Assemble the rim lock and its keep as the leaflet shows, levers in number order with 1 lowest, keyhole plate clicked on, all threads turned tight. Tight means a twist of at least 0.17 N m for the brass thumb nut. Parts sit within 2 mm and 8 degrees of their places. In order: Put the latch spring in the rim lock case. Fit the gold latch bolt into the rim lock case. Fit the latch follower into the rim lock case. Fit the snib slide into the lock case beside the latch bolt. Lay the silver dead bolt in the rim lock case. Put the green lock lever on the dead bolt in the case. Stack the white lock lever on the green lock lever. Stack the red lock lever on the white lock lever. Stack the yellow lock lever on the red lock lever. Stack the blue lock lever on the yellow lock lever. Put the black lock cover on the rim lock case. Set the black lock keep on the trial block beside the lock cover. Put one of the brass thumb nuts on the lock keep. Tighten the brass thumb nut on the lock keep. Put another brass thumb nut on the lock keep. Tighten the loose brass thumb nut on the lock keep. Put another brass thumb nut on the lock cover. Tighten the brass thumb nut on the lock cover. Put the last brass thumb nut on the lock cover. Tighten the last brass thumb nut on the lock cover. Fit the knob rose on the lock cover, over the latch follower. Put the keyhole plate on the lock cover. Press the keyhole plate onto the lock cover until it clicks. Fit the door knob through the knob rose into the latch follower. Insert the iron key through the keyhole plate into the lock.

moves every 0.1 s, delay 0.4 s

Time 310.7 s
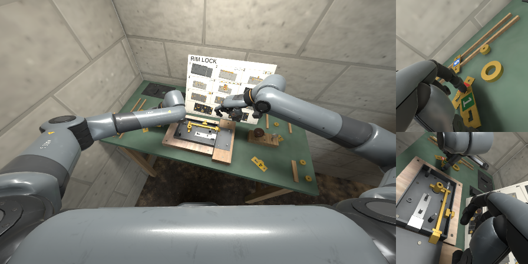C556 R530618346500600500413499550026t517517608i527575609m506544575r487540566e615568271 L441642358484598492598515486041t516493624i527416625m506455564r486457557e408577299

L501503499502500500500
L500504499502500500500
L500505499
L499505500
L500505500
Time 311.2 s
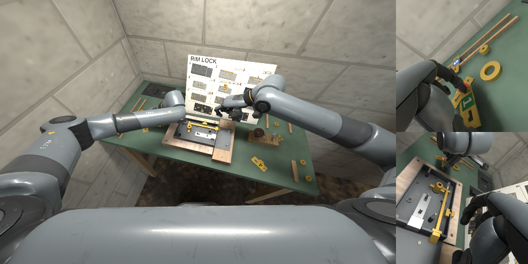C556 R530618346500600500413499550026t517517608i527575609m506544575r487540566e615568271 L441643359484598493598515486041t516493624i527416625m506455564r486457557e408577299

L500500500
hold
hold
hold
hold
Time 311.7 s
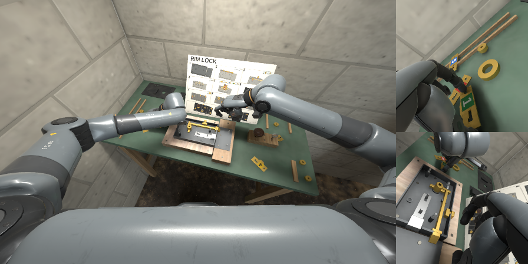C556 R530618346499600500413499550026t517517608i527575609m506544575r487540566e615568272 L441645359484599494598515486041t516493623i527416625m506455564r486457557e408578299

hold
R500484500 Lt501490500i499511499
R499469500 Lt501496500i500505500
R499465499 Lt500501500i500499500
R500469499 Lt500501500i500499500
R500481499 Lt500502500i500498500
Lt500503500i500497500
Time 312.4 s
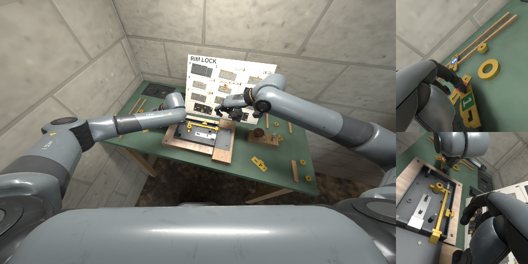C556 R530615346499600500413499550026t517517608i527575609m506544575r487540566e615567271 L441644359484599494598515486041t516493623i527416625m506455564r486457557e408578299

Lt500505500i500495500m500500501
R500500501 Lt501512500i501490500m500501505r500501504
Lt501515499i501490500m500502507r500503506
L500498499t502514498m500501507r500502507
L500486500m500500506r500501505e497491503
